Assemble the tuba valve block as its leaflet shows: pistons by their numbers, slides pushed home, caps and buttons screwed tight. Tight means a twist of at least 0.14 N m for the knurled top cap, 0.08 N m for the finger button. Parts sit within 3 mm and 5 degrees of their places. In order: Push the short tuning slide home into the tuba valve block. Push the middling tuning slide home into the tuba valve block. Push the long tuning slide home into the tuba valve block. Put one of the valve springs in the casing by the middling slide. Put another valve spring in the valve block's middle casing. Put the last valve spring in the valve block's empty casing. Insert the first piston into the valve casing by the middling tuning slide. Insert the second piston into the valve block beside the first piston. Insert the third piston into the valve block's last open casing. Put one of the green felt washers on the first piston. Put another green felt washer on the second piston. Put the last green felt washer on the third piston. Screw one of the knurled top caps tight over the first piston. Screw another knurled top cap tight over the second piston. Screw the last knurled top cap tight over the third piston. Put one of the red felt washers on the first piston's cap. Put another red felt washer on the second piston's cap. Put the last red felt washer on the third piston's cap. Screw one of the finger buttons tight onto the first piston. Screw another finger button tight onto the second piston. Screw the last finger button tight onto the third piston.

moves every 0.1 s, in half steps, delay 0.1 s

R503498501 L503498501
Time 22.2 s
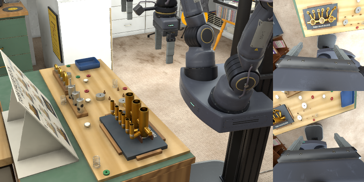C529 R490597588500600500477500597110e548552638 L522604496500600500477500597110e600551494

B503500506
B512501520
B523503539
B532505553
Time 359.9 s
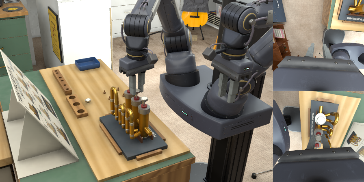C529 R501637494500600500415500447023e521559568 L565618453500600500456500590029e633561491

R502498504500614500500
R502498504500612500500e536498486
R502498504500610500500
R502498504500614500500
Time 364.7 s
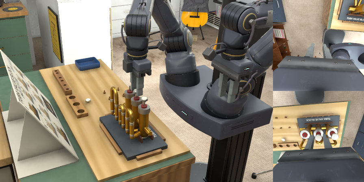C529 R501637494500600500551500414031e511562570 L565618453500600500456500590029e633561491

R501498502500480500500
hold
hold
R502498504500504500500
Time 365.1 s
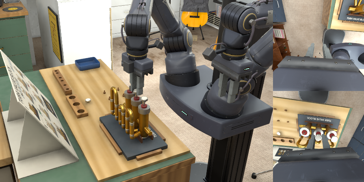C529 R501637494500600500562500421023e510563571 L565618452500600500456500590029e633561491

R502500504500532500500
R502500504500568500500
R502500504500596500500
R502500504499608498500
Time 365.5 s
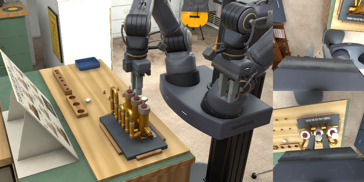C529 R501637494500600500534500406023e511562571 L565618453500600500456500590029e633561491

R502500504499612498500
R502500504500610500500e533490490
R501500502500612500500
R501500502500612500500
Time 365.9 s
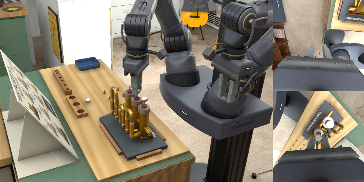C529 R501637494500600500455500411023e517560569 L565618452500600500456500590029e633561491

R501500502500612500500
R501498502500614500500
R501498502500612500500
R501498502500612500500
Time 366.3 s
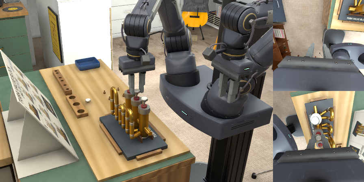C529 R501637494500600500404500472023e523559567 L565618452500600500456500590029e633561491

R502498504500610500500e534498487
R502498504498610501500
R502498504498612501500
R501498502500612500500
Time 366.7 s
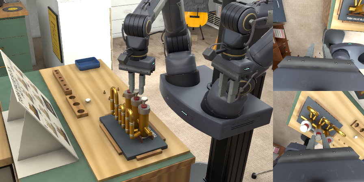C529 R501637494500600500413500549023e529558565 L565618452500600500456500590029e633561491

R501498502500614500500
R501498502500614500500
R502498504500614500500e537504484
R499498503500614500500
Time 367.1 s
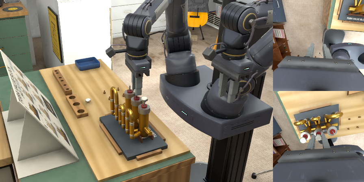C529 R501637494500600500476500597023e535559562 L565618453500600500456500590029e633561491

R499498503500614500500
R500498504500612500500
R502498504501604502500
R502498504501598502500
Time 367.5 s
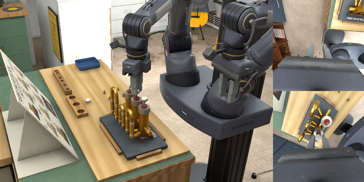C529 R501637494501600500554500584023e542560559 L565618452500600500456500590029e633561491

R502498504501566502500
R500498504500528500500
R500498504500506500500
hold
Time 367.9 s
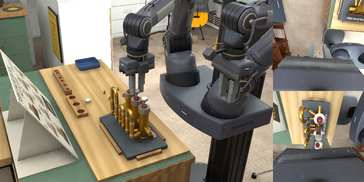C529 R501637494500600500582500557023e546561556 L565618452500600500456500590029e633561491

hold
R502498504500500500510
R502498504500500500508
hold
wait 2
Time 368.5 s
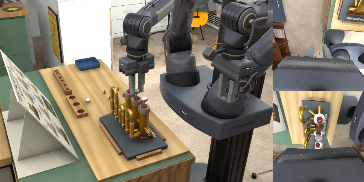C529 R501637494500600500582500557026e546561557 L565618453500600500456500590029e633561491

R501500502
R501500502500496500500
R501498502500466500500
R501498502500424500500e484494509
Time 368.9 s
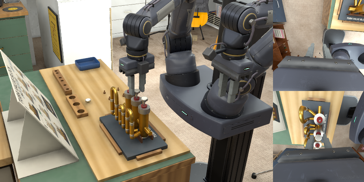C529 R501637494500600500580500559031e546561557 L565618453500600500456500590029e633561491

R499498503500398500500
R500498504500390500500
R502498504498390501500
R502500504500390500500
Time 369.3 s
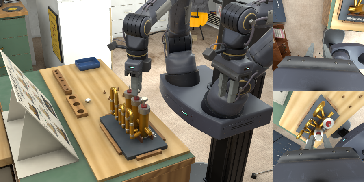C529 R501637494500600500521500598031e541560559 L565618453500600500456500590029e633561491

R501498502500388500500
R501498502500390500500
R501498502500390500500e474498511
R502498504500392500500
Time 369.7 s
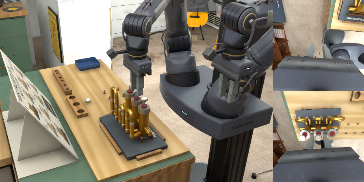C529 R501637494500600500444500583031e534558563 L565618453500600500456500590029e633561491

R501498502500390500500
R501498502500388500500
R500498504500392500500
R502498504500390500500
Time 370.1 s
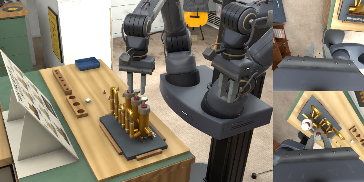C529 R501637494500600500401500517031e528558565 L565618453500600500456500590029e633561491

R502500504500390500500
R501500502500388500500e476504506
R501498502500388500500
R501498502500390500500
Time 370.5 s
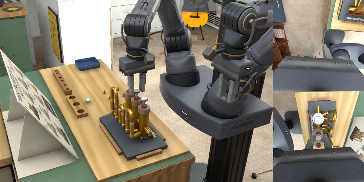C529 R501637494500600500419500441031e522559567 L565618453500600500456500590029e633561491

R502498504500390500500
R500500504500390500500
R502500504500390500500
R501500502500390500500
